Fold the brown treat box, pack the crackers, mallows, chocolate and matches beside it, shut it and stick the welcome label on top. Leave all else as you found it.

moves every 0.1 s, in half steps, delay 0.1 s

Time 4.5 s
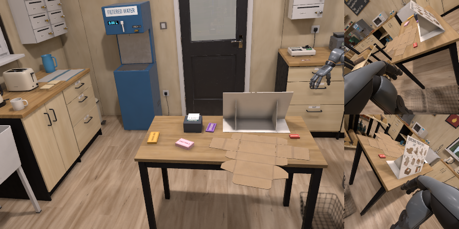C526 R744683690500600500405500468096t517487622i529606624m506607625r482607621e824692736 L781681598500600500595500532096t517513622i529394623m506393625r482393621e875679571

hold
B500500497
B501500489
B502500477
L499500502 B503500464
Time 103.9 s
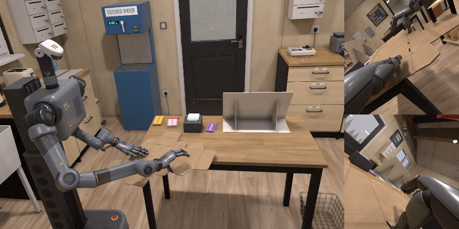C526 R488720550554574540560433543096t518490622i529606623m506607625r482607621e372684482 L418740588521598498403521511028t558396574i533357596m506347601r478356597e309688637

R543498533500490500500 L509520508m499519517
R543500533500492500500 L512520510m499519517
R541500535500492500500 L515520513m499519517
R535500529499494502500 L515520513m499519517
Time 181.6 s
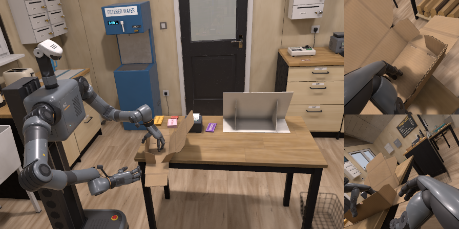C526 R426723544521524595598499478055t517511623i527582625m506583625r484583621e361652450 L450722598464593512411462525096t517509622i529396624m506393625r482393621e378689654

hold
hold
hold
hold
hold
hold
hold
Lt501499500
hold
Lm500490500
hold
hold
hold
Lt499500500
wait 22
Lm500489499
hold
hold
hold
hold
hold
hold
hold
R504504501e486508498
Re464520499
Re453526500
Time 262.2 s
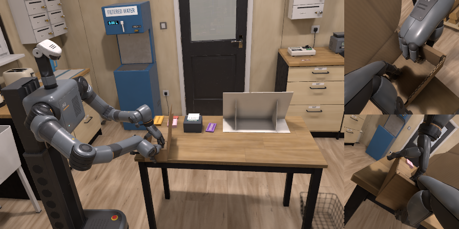C526 R455729571504598521524478595008t516533623i524556622m506558622r486560621e398652476 L450722599465593512410463524096t517508623i529394623m506393624r482393621e378689654

Lm499497502
Lm499497501
Lm499496501
Lm499496501
Lm499496501
Lm499496501
Lm499496502
Lm499497502
Lm499497502
Lm499496501
Lt501499500m499496501
Lm499496501
Lm499496501
Lt500500499m499496501
Lm499496501
Lm499496501
Lm499496501
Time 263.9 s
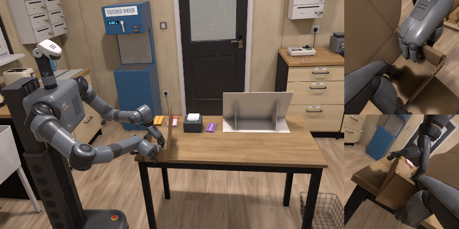C526 R455729571504598521524478595008t516533623i524556622m506558622r486560621e398652476 L450722599465593512410463524096t518508622i529394623m506393624r482393621e378689654

Lm499496501
Rt502507499i500503500m500503500 Lm499496501
Lm499496501
Lm499496501
Rt502507498i500502500m500503500 Lt499500501m499496502
Lm499496502
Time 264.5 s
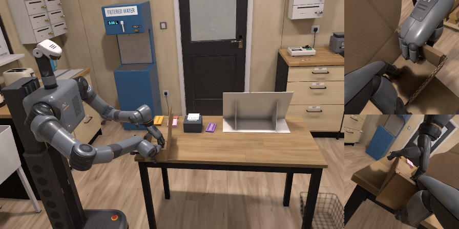C526 R455730571504598521524478595009t516532623i525557621m506558621r486560621e398653476 L450722599465593512410463524096t518508621i529394623m506393624r482393621e378689654

Ri500502500m500503500 Lm499496502
Ri500502500m500503500 Lm499496501
Lm499496501
Ri500502500m500503500 Lm499496501
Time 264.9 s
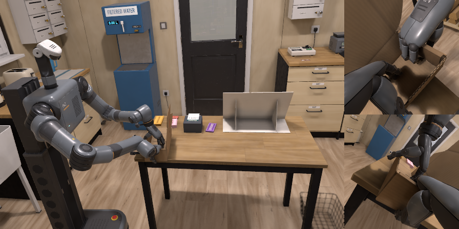C526 R455730571504598521523479595012t516532623i525558620m506562621r486560621e398653476 L450722599465593512410463524096t517509622i529394623m506393625r482393621e378689654

Ri500502500 Lm499496501
Ri500502500m500503500 Lm499496501
Ri500502500m500503500 Lm499496502
Ri500503500m500503500 Lm499495502
Ri500503500m500503500 Lm499495502
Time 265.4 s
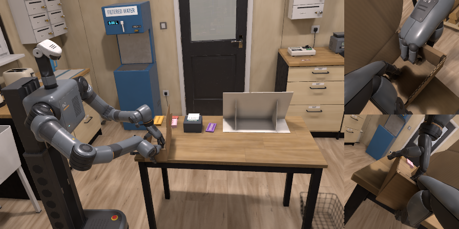C526 R455730571504598521523479595015t516532622i525561620m506566621r486560621e398653476 L450722599465593512410463524096t517509622i529394623m506393624r482393621e378689654

Ri500504500m500503500r500499500 Lm499495501
Lm499495501
Lm499495501
Lm499495501
Lm499495500
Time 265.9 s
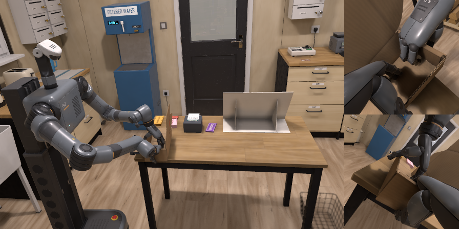C526 R455730571504598521523479595019t516532622i525565620m506569621r486560621e398653476 L450722599465593512410463524096t517508622i529394623m506393625r482393621e378689654

Lm499495500
Lm499495500
Lm499495501
Lm499495501
Lm499495501
Lm499495501
Lm499495501
Lm499495502
Lm499495502
Lm499495502
Lm499495501
Lm499494501
Lm499494501
Lm499494501
Lm499494501
Lm499494501
Lm499494500
Lm499494500
Lm499494500
Lm499494501
Lm499494501
Lm499494501
Lm499494501
Lm499494501
Lm499494501
Lm499494501
Lm499494501
Lm499494501
Lm499494501
Lm499494501
Lm499494502
Lm499494502
Lm499494501
Lm499494501
Lm499494500
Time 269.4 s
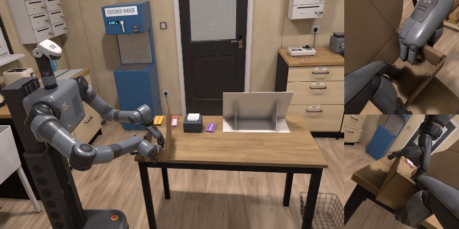C526 R455730571504598521523479595019t516532622i525565620m506569621r486560621e398653476 L450722599465593512410463524096t517508622i529394623m506393625r482393621e378689654

Lt501500500m499494500
Lm499494500
Lm499494501
Lm499494501
Lt499500500m499494501
Lm499494501
Lm499494501
Lm499494500
Lt500499500m499494500
Lm499494500
Lm499494501
Lm499494501
Lm499494501
Lm499494501
Lt499500500m499494501
Lm499494501
Lm499494502
Lm499494502
Lm499494502
Lm499493501
Lm499493501
Lt500499500m499493500
Lm499493500
Lm499493500
Lm499493500
Lm499493500
Lt500504500m499493500
Lt500505500m499493501
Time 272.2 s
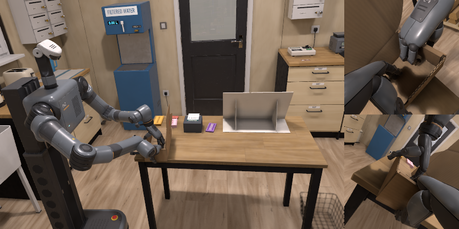C526 R455730571504598521523479595019t516532622i525565620m506569621r486560621e398653476 L450722599465593512410463524096t517510622i529394623m506393624r482393621e378689654

Lm499493501
Lm499493501
Lm499493500
Rt502506499i500504501m500503500 L492540501i499505502m499497501r500502500
R498530499494502508500t501502499i500502500m500501500 L489528501i499513502m500506501r501508500
R496518499487502510500t500499500i500499500r500501500 L483512502i498516501m500512500r501513500
R494506501482502509500i500499500r500501500 L483492502m500514501r501512500
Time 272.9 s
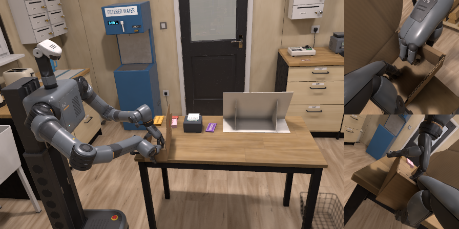C526 R455730571504598519524481595021t516532622i525567621m506571621r486560621e399652476 L449722599464592512411462524096t517514622i529398625m506391624r482396621e378689654

R490494499480504509500t500498500i500501500m500501500r500502500 L486470504500502513500i499509499m500513500r501512500
R488484498481504507500t500497500i500503500m500502500r500502500 L496438515491502498500m500512500r501512500
R490474499484502507500t500494501i500505501m500505501r500505500 L503422531481502482500i499506500m500512500r501505500
R493474499489500504500t501484501i501514503m500512502r499515500 L505426544474500478500t500497501i500502500m500500501r500504500
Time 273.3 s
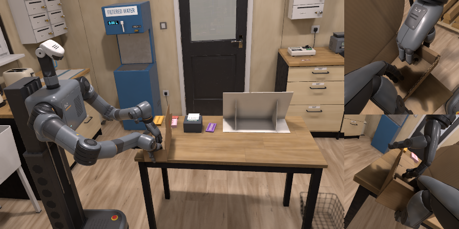C526 R454728570499600505526495597023t516530622i526567620m506571621r486562621e402647477 L447715600460591510413459526086t517513622i527413624m506407624r484412621e378689655

R496474502t501479501i502520504m500518503r498522500 L506438549470498480500t500491502i500505500m500498500r500503500
R499456502t501479500m500517502r498518501 L506462552467496486500t500497501i500502500m500504500
R499432502i501512501m500510501r499513500e503462490 L505486554465492492500t500494501m500505500r500502500
R499426523499504502500i500504500m500503500r499508500e512458502 L502500554464490496500t499491500m500505500
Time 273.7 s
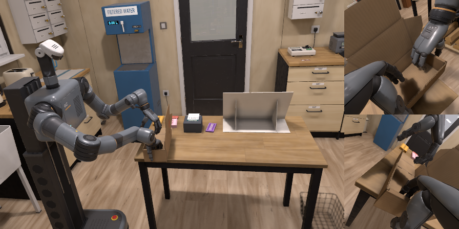C526 R453720570498600500526501597061t517510624i527586625m506588624r484582621e403642476 L449701610475596489407479532076t517507624i527418624m506411625r484417621e367689661

R499436551499508502500i500501500m500499500 L501504555463490498500t500487500m500503500
R501482571499508502500 L501504555464488499500t500489500
R502536572496508502500 L501504555464488499500t500490500
R502580548497506500500 L503504547469492497500t500497500i500502500m500502499
